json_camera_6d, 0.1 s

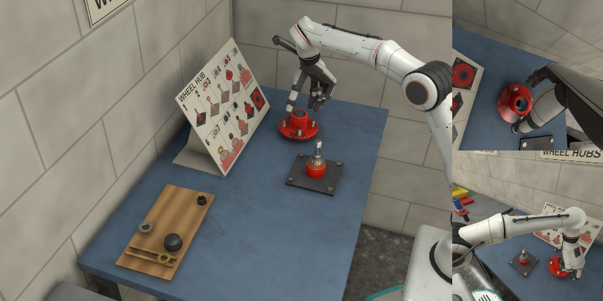R 260 -149 1602, -21 89 41, 69 -16 70, 122, tips 22 -5 177, 34 138 178, 8 138 178, -14 57 94, -30 56 85. Base. Camera 1015, -3 -77 -64
{"arm": {"position": [0.260, -0.149, 1.602], "rotation": [-0.691, -0.436, 0.577, 0.691, -0.163, 0.705], "gripper": 0.122, "thumb": [0.022, -0.005, 0.177], "index": [0.034, 0.138, 0.178], "middle": [0.008, 0.138, 0.178], "ring": [-0.014, 0.057, 0.094], "little": [-0.030, 0.056, 0.085]}, "base": [0.000, 0.000, 0.000]}

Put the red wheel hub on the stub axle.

{"arm": {"position": [0.263, -0.126, 1.621], "rotation": [-0.690, -0.437, 0.576, 0.691, -0.163, 0.704], "gripper": 0.122, "thumb": [0.022, -0.005, 0.177], "index": [0.034, 0.138, 0.178], "middle": [0.009, 0.137, 0.178], "ring": [-0.014, 0.057, 0.094], "little": [-0.030, 0.056, 0.084]}, "base": [0.000, 0.000, 0.000]}
